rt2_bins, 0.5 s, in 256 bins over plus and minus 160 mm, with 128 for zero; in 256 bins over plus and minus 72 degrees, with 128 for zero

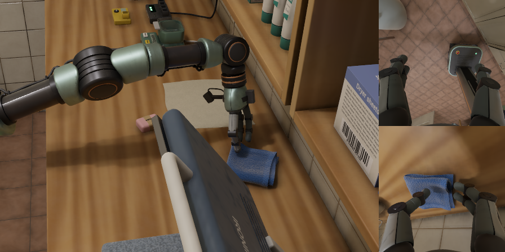R 481 -721 47, -15 -29 -95, 95 21 -21, 46, tips 0 -32 146, 12 31 147, -12 31 146. L 313 326 19, 0 0 -100, 0 -100 0, 126, tips 0 75 145, 12 -74 147, -12 -74 147. Camera -523 -1192 917, 68 42 -60, 55 -84 3

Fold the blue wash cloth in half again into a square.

0 128 128 120 128 128 128 163 128 128 128 128 128 128 128 128 128 128 128 128 128 128 128 0 128 128 128 128 128 128 128 128 128
